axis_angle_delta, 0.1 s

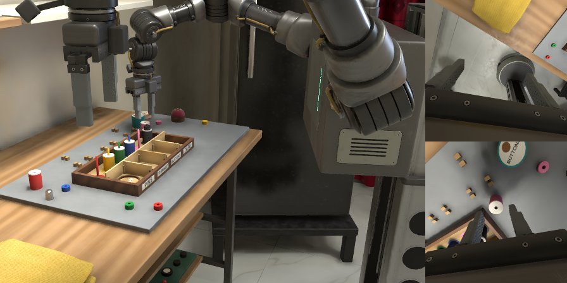R 612 -376 89, 0 0 -100, -58 -82 0, 46. L 499 405 352, 0 0 -100, 0 -100 0, 110. Camera 284 1044 549, 7 -93 -36, -100 -8 2

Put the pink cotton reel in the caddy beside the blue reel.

right position: 0.0 0.0 -1.5
left position: 0.0 0.0 0.0
